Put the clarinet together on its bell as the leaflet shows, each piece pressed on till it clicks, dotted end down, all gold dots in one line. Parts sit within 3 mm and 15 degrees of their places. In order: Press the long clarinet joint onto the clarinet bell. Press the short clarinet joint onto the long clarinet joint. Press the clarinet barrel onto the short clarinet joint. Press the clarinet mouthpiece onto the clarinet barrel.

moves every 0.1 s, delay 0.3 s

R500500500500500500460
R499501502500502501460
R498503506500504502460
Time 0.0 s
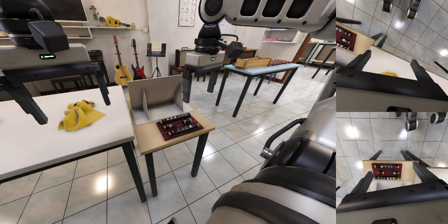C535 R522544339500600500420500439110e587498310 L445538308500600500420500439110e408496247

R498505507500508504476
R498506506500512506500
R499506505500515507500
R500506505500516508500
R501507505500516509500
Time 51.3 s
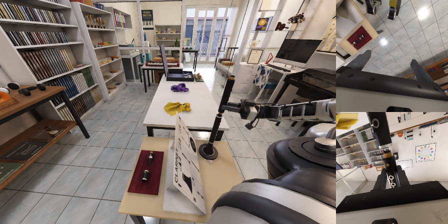C535 R563573374406500534466500406028e607530298 L418536266500600500420500439110e384502205

R499503500
R499503500
R500503500
R500504500500499500500
R500505500
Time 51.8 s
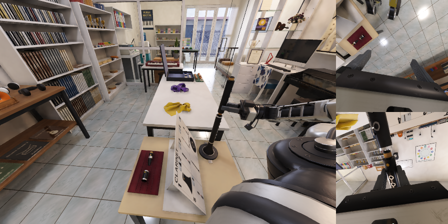C535 R563574374406499534466500406028e607530299 L418536266500600500420500439110e384502205

R500505500
R500505499
R500506500
R500507500
R501507500
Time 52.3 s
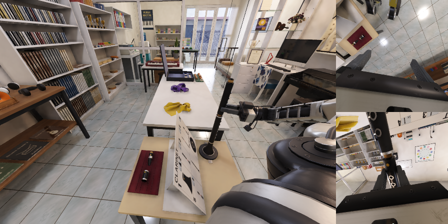C535 R563577374406499533467500406028e606531301 L418536266500600500420500439110e384502205

R501507500
R500509500499500498500
R500510500
R500512500
R500512500
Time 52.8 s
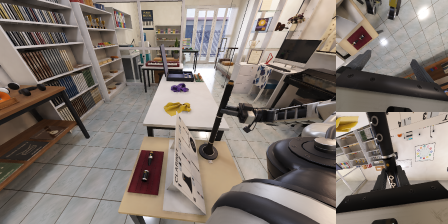C534 R563578374406498533467501406028e605532303 L418536266500600500420500439110e384502206

R500512500
R500514500
R500514500498500497500
R500512500
R500510500
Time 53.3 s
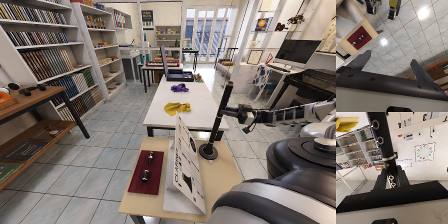C534 R563580374406497533467501406029e605533304 L418536266500600500420500439110e385502206

R500508500e503502496
R500506500
R501504500
R501502500499500498500
R501501500
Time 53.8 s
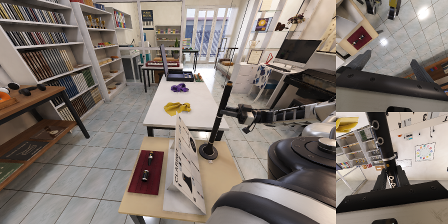C534 R563579374406498533467501406028e605533303 L418536266500600500420500439110e384502206

hold
hold
R501501500499500498518
hold
hold
R499500500500500500500
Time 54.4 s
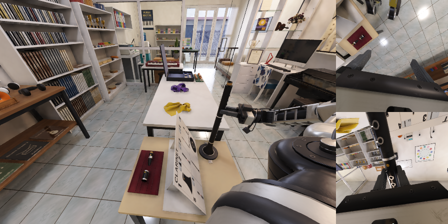C535 R563580374406500533467500406047e606533302 L418536266500600500420500439110e384502205

R505500498
R514500495
R519498487502499501500
R518494477506496502500
R509491471510493503500
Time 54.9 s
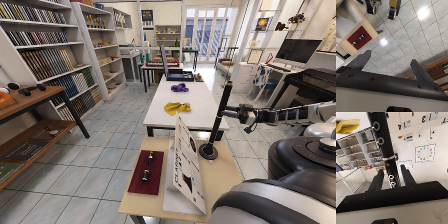C535 R567580372405500533467500405046e606533301 L418536266500600500420500439110e384502205

R495489469513490504500
R482488469514489503500
R474488470514489502500
R467489471514488501500
R461490472514488499500
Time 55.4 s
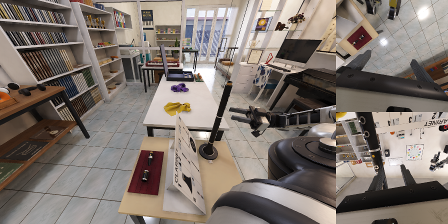C535 R565574356402489516482520404046e608531296 L418536266500600500420500439110e384502205

R456491474514488498500e503498491
R453492477514489497500e502502495
R451494481513490496500
R450496484512490495500
R449499486512490495500
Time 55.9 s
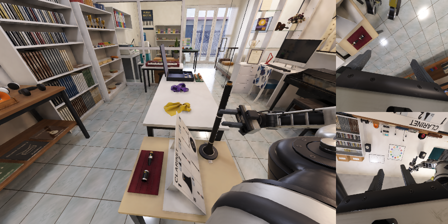C535 R545569343401490494501543410046e610529291 L418536266500600500420500439110e384502205

R449501489512491495500
R448503491511491494500
R448505493511491493500
R448508495512492492500
R449510496512492492500
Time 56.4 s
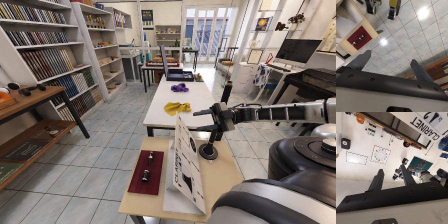C535 R514569335404505473524562425046e607531299 L418536266500600500420500439110e384502205

R450513498512492491500
R450516500512493490500
R452519501513493490500
R456522501513493489500
R460525502513494488500e465506530
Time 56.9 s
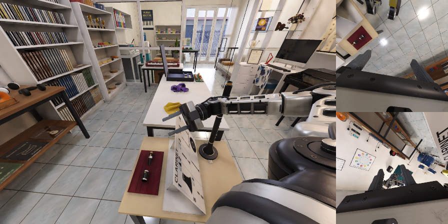C535 R488575333411525462543571445046e595538317 L418536266500600500420500439110e384502205

R465527502512495488500e463502527
R470529502512496487500e463502523
R475532502512496486500
R479532502512496486500
R484533501512497486500
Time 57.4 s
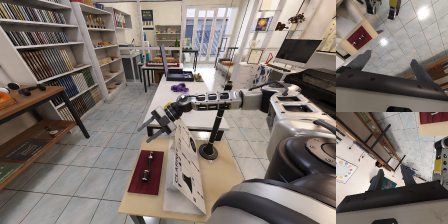C535 R467589334424553462565569468046e575542333 L418536266500600500420500439110e384502205

R488534500511498486500
R492535500511498485500
R496534500511498485500
R499534499510499485500
R502534498509500484500e467493505
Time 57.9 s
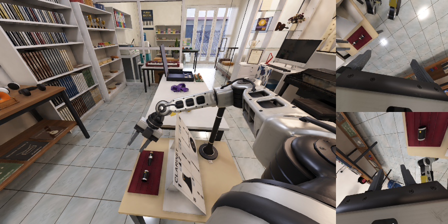C535 R459610334447580473585552488046e557541340 L418536265500600500420500439110e384502205

R504532498509501484500e465492504
R506531499509501484500e466497501 Le500504501
R507531498508501483500 Le499498500
R508532496508502483500
R509533496507503484500
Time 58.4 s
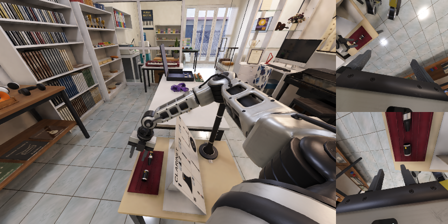C535 R460625333471595487596528494046e539537343 L418535265500600500420500439110e385502206

R509533496506503487500
R508532497504502490500e482524494
R506528498502501493500e492526495
R503522499
R501513499
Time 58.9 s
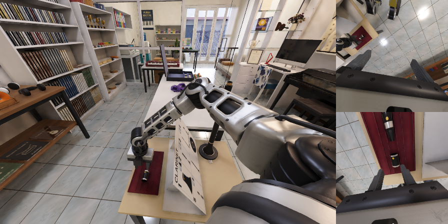C535 R465646331499600499600501491046e523545340 L418536266500600500420500439110e384503205

R500505500
hold
hold
hold
hold
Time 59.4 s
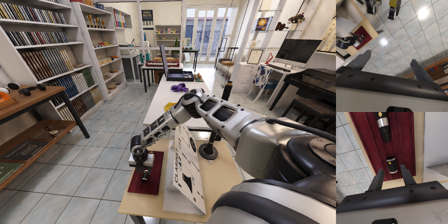C535 R465651331500600499600500491046e521550339 L418536266500600500420500439110e384502205

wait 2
R500504500
R500509500501501500500
R500514499
R500517499500501500500
R500516500
R500513500
R500510500
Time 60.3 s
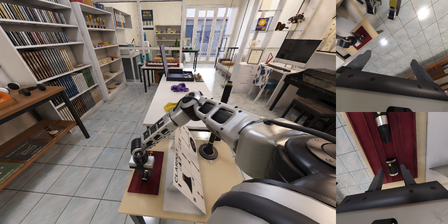C535 R465657331500600500599500490046e520554338 L418536266500600500420500439110e384502205

R500507500
R500503500
hold
R500500500
hold
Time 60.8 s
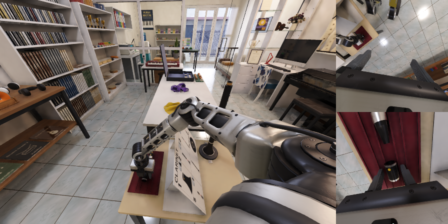C535 R465661331500600500599500490046e519557336 L418536266500600500420500439110e384502205

R500500500500500500460
R500500500500500500460
R500500500500500500460
hold
hold
R500500500500500500490
R500500500500500500490
R500500500500500500490
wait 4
R500490500
R500479500
R499467501497503502500
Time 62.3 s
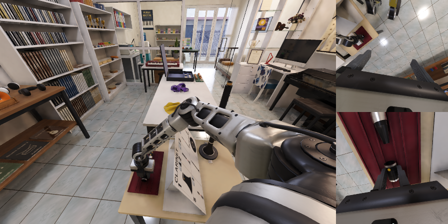C535 R465661331500600500599500490029e519557336 L418536266500600500420500439110e384502205

R499459502494507505500
R499455503492509507500e530474510
R500454503491511509500e534475508
R502452504490512510500
R505451504491512510500
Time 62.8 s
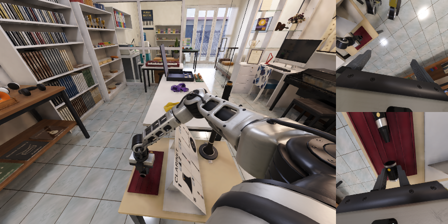C535 R465645332494600495598505483029e528547341 L418536266500600500420500439110e384502205

R508451505491512510500
R510451505492512510500
R513451505492512510500
R515452506492512511500
R518453506493512511500
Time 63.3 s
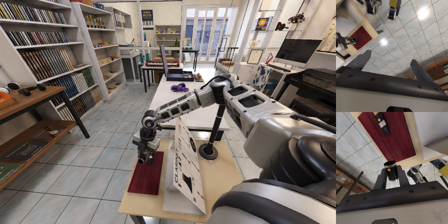C535 R468615335470594482588519457029e552537342 L418536266500600500420500439110e384502205

R521454506493512511500
R523455507493512511500
R525457508493512511500
R528459508493512511500
R530460508494512512500
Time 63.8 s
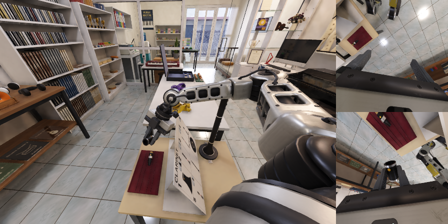C535 R478591338449584479572528436029e578534332 L418536266500600500420500439110e384502205

R532461509494512512500
R534463510494512512500
R536465510494512512500
R537467511494512512500e521514465
R538469512494511512500e517517468
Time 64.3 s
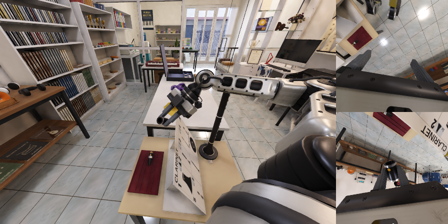C535 R494569342428567485548533418029e599537313 L418536266500600500420500439110e384502205

R540471513494511512500e514516469
R541473514494512512500e511514471
R541474515494512512500e509512473
R542476516494511513500e506510478
R542478518494511513500e504510482
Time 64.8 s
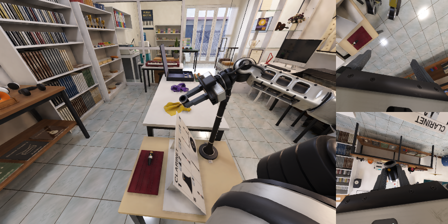C535 R516551349412548497520531407029e608545295 L418536266500600500420500439110e384502205

R541480519494511513500e502510487
R540481519494511512500e501508490
R539483520494511512500e500507494
R538486521494511513500
R534489522494511513500
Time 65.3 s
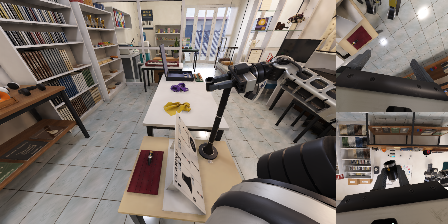C535 R539539358404525513493521403029e610550286 L418536266500600500420500439110e384502205

R530492521494510512500
R524496519495508510500
R518500516496506508500e498505504
R511505511497504505500
R506509506498502502500
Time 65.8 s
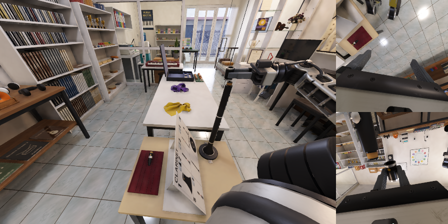C535 R558532370405505530470506405029e610552285 L418536266500600500420500439110e384502205

R503507503499501501500
hold
hold
hold
hold
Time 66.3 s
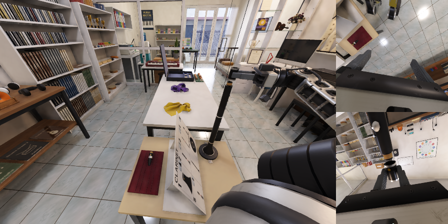C535 R563535374406500535465499406029e610553285 L418536266500600500420500439110e384502205

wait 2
R499501500
R499502500
R499503500
R500504500
R500504500
R500505499
R500505499
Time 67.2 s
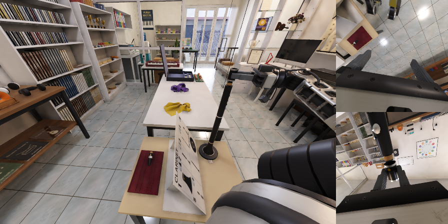C535 R562536374406500535465499406029e610554285 L418536266500600500420500439110e384502205

R500505500
R500505500
R500506500
R500507500
R501509501
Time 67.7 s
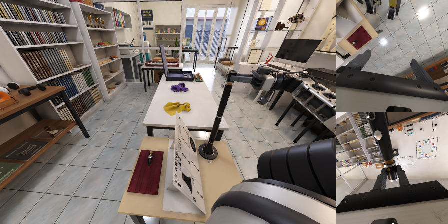C535 R562539374406500535465500406029e610554284 L418536266500600500420500439110e384502205

R501508501
R500509501
R500511501499500498500
R500513501
R500515501498500497500
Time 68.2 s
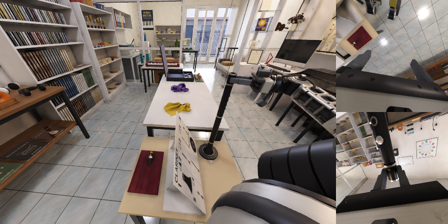C534 R563540374406499535465500406029e610555284 L418536266500600500420500439110e384502206

R501514501
R501515501
hold
R500513502
R500511502
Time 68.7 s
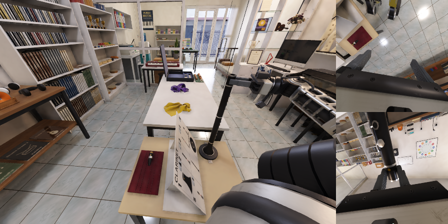C534 R563542374406498535465501406029e610555284 L418536266500600500420500439110e384503206

R500509502
R501507501
R501505501
R500502501499500498500
R500501501
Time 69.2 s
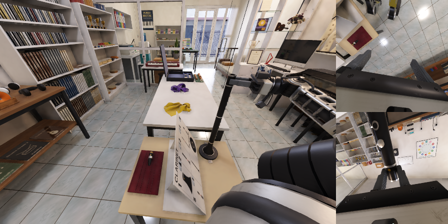C534 R563541374406499535465500406029e610555284 L418536266500600500420500439110e384502206

Re499502501
hold
hold
hold
R500501500499500499517
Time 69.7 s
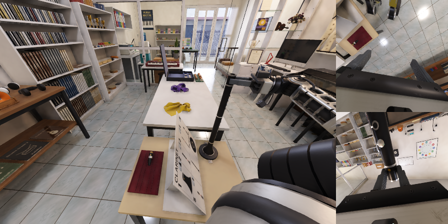C535 R563541374406500535465500406028e609555284 L418536266500600500420500439110e384502205

hold
R500500500500500500500
hold
R505500498
R515500494
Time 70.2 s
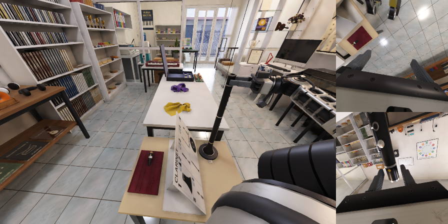C535 R563542374406500535465499406045e609555284 L418536266500600500420500439110e384502205

R519502487502497499500
R517505476505493497500
R507507470507490494500
R495508468509488492500e500506492
R483511469510487491500
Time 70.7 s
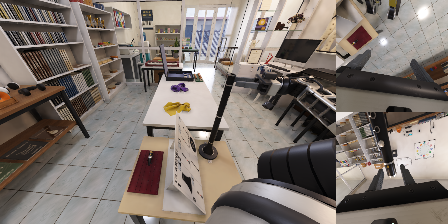C535 R570543366404502529471505404045e610555281 L418536266500600500420500439110e384502205

R476513470510487491500
R471514470510487490500
R466515472510487489500e500503492
R461517475509488489500e499504497
R458518477509489489500e500500499
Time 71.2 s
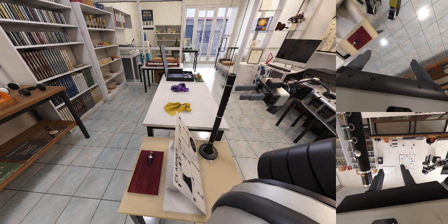C535 R560549351401514509495524403045e610557276 L418536266500600500420500439110e384502205

R456519480509489488500e500498505
R454520483509489488500e500495511
R452520486509489488500e500491518
R452522488509490488500e499487525
R453523492508490488500e497484533
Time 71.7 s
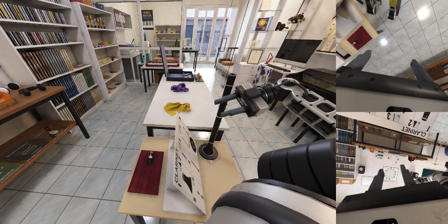C535 R534560338408538491525540412045e610557277 L418536266500600500420500439110e384502205

R453524495508490488500e494480540
R453525497508491488500e489477545
R454526500508491488500
R455527503509491488500
R456530506508491487500
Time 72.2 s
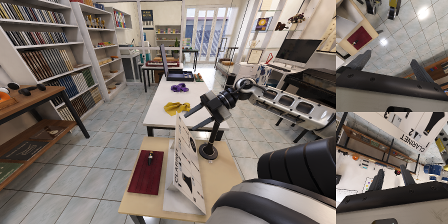C535 R507573334422560482551544426045e607548296 L418536266500600500420500439110e384502205

R457531509508491487500
R459533511509491487500
R462535513509491487500
R465537516508490487500
R469540518508490487500e438490530
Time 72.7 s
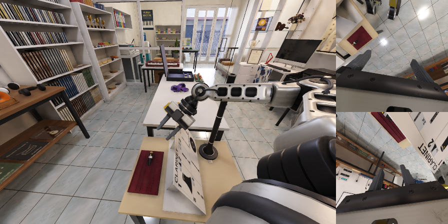C535 R486589337441578480572540444045e586533326 L418536266500600500420500439110e384502205

R473542520509491487500e438495523
R478542521509491486500
R483544522509491486500
R488546523509491487500
R493546522509491487500
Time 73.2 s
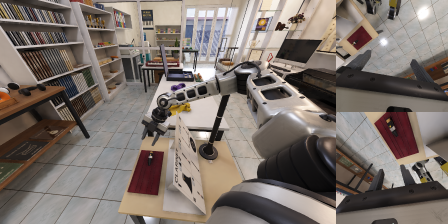C535 R470611346466593484590526465045e553529341 L418536266500600500420500439110e384502205

R497546521509491487500
R501546520509491487500e463530496
R504543517507493490500
R506538513505496493500
R504530508504498496500
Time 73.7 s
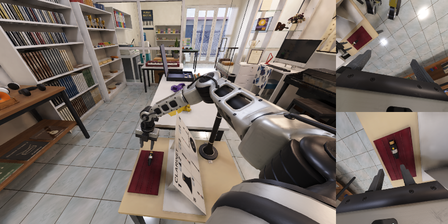C535 R467638358495600496599505487045e529541342 L418536265500600500420500439110e384502205

R502523504502499498500
R501514502
hold
R500501500
hold
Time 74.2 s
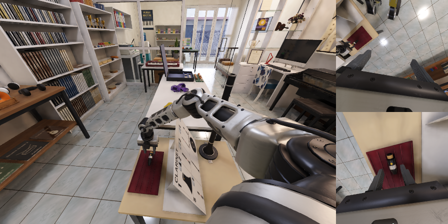C535 R469651361500600500600500490045e521551339 L418536266500600500420500439110e384502205

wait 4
R500504501500499500500
R500509501
R499514500
R499516500
R500515500
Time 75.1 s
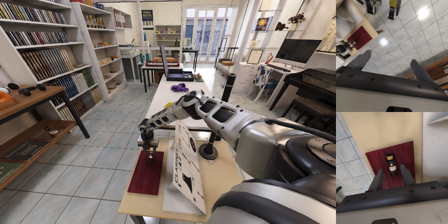C535 R469653361500600500600500491045e521553338 L418536266500600500420500439110e384502205

R500513500
R499510500
R500507500
R500503500
hold
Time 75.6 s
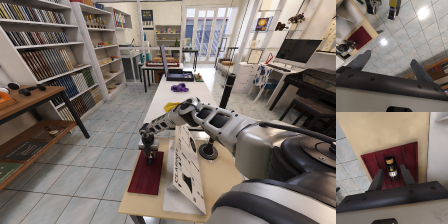C535 R469660361500600500600500491045e518559336 L418536266500600500420500439110e384502205

hold
R500500500500500500460
R500500501500500500460
R500500500500500500460
hold
